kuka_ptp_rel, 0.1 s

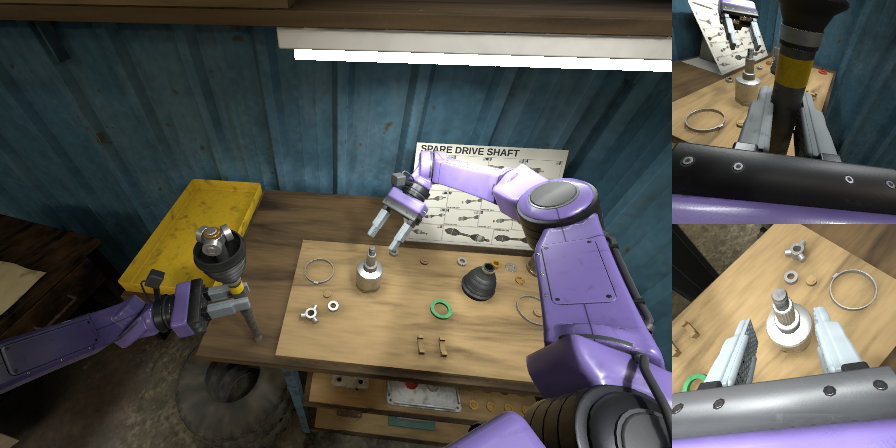R joints 97 48 50 53 125 111 -159, 535 -338 163, -27 72 -64, 93 36 0, 56. L joints 92 33 48 83 55 -73 64, 492 11 191, -16 -99 1, -99 16 0, 25. Torso joints 835. Base. Head -23 45. Camera 124 -33 713, 65 -28 -71, -40 -92 0

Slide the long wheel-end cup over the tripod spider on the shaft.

R: PTP_REL {A1 -0.40, A2 0.71, A3 0.40, A4 2.57, A5 0.73, A6 -2.91, A7 1.90}
L: GRIP(14.5)
